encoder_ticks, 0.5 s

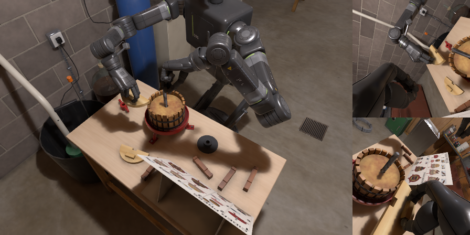R joints 84 11 -65 70 98 -80 -54, 517 55 244, 11 3 -99, -29 96 0, 40, tips 15 19 124, 23 73 125, 7 73 125, -10 42 56, -22 42 51. L joints 66 61 -19 118 92 -85 -30, 442 261 403, 50 4 -87, -31 94 -13, 0, tips 15 -43 123, 24 -50 125, 6 -51 125, -10 -41 60, -21 -40 54. Torso joints 266. Base. Camera 730 750 949, -34 -53 -78, -82 57 -3
3002,2178,1304,2841,3165,1139,1435,40,15,19,124,23,73,125,7,73,125,-10,42,56,-22,42,51,2801,2739,1829,3386,3098,1080,1703,0,15,-43,123,24,-50,125,6,-51,125,-10,-41,60,-21,-40,54,266,0,0,2048

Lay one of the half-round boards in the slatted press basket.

2977,2106,1259,2954,3094,1213,1591,25,17,42,119,22,62,123,5,63,122,-11,42,56,-22,42,51,2803,2737,1827,3386,3097,1079,1704,0,16,-44,123,24,-47,125,6,-49,125,-10,-41,59,-21,-40,54,265,0,0,2048
